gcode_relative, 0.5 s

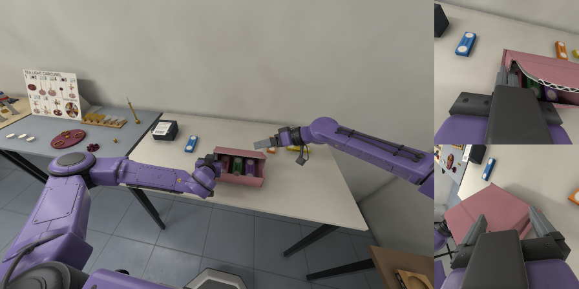R 609 -91 162, 22 73 -65, 65 -60 -46, 94. L 542 110 111, 89 1 -46, 1 -100 0, 6. Base. Head 11 44. Camera 131 16 599, 71 14 -69, 19 -98 0

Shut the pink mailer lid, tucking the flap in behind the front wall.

T1 G91 G1 X-8.2 Y40.5 Z-20.1 A7.3 B-0.8 C4.0 S94.0
T2 G91 G1 X0.0 Y0.0 Z0.0 A0.0 B0.0 C0.0 S0.1
